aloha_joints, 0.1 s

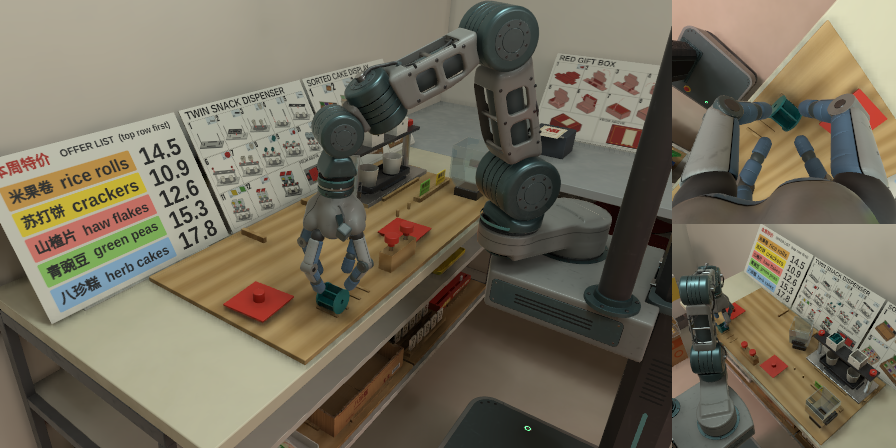R joints -60 8 11 115 0 55 53, 351 411 87, 0 0 -100, 100 -2 0, 51, tips 0 -35 158, 39 0 157, 0 35 158, -39 0 158. Torso joints 582. Base. Camera -133 1082 607, 52 -72 -45, -81 -59 2
[-1.055, 0.146, 0.184, 2.002, 0.005, 0.952, 0.926, 0.32, 0.000, -0.035, 0.158, 0.039, 0.000, 0.157, 0.000, 0.035, 0.158, -0.039, 0.000, 0.158, 0.582, 0.000, 0.000, 0.000]

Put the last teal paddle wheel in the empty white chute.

[-1.051, 0.143, 0.205, 2.017, 0.005, 0.917, 0.915, 0.32, 0.000, -0.035, 0.158, 0.039, 0.000, 0.158, 0.000, 0.035, 0.158, -0.039, 0.000, 0.158, 0.582, 0.000, 0.000, 0.000]
